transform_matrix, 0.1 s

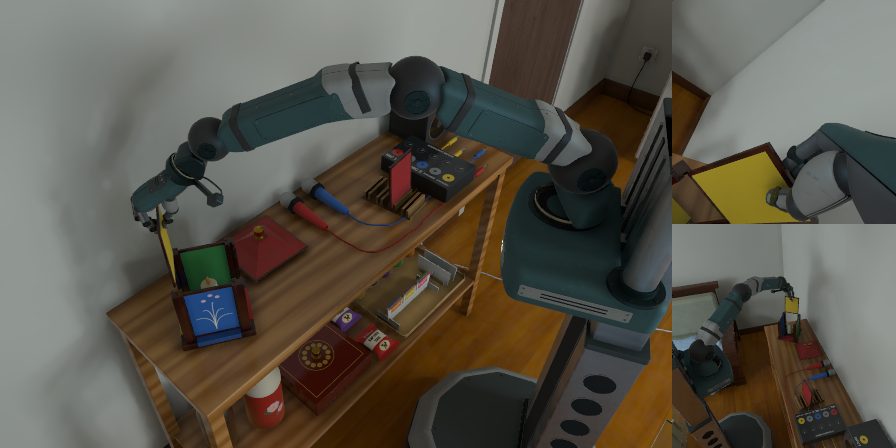R 794 271 304, 20 -17 -97, 79 61 6, 0, tips 15 39 124, 24 54 126, 6 54 126. Camera 180 909 1052, 26 -69 -68, -94 -35 -1
matrix: -0.578 0.791 0.199 0.794 0.776 0.609 -0.167 0.271 -0.253 0.058 -0.966 0.304; gripper: 0.000; thumb: 0.015 0.039 0.124; index: 0.024 0.054 0.126; middle: 0.006 0.054 0.126

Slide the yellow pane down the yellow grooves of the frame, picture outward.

matrix: -0.579 0.791 0.200 0.794 0.775 0.610 -0.169 0.271 -0.255 0.057 -0.965 0.298; thumb: 0.017 0.054 0.118; index: 0.022 0.045 0.122; middle: 0.005 0.046 0.122
